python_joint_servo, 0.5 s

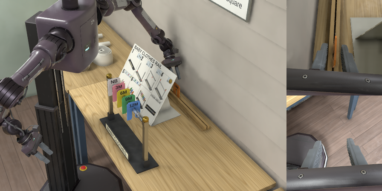R joints -15 87 -112 112 73 2 -126, 72 -372 177, 62 17 -77, 26 -97 0, 46. L joints 56 76 -117 64 9 42 -117, 430 509 141, 48 -50 -72, -72 -69 0, 24. Torso joints 860. Base. Camera 899 -1525 1430, -26 78 -56, 95 32 0
right.servo_j([-0.258, 1.513, -1.946, 1.961, 1.278, 0.027, -2.196])
right.gripper.move(0.046)
left.servo_j([0.978, 1.324, -2.049, 1.119, 0.158, 0.737, -2.050])
left.gripper.move(0.024)
torso.move(0.860)
base.move(0.000, 0.000, 0.000)

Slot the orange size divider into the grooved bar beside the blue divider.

left.servo_j([0.936, 1.307, -2.023, 1.094, 0.190, 0.741, -2.024])
